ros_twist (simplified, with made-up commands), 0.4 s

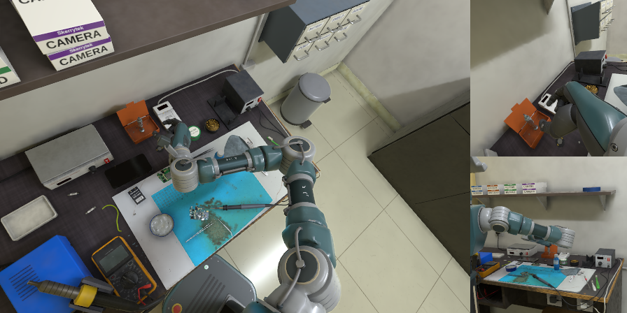R 574 -313 136, 82 4 -57, 6 -100 2, 18, tips 15 24 124, 15 71 125, 7 43 74, -10 40 66, -22 39 60. Camera 290 -48 848, 5 -44 -90, -79 -57 23

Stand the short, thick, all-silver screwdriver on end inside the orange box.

finished: true
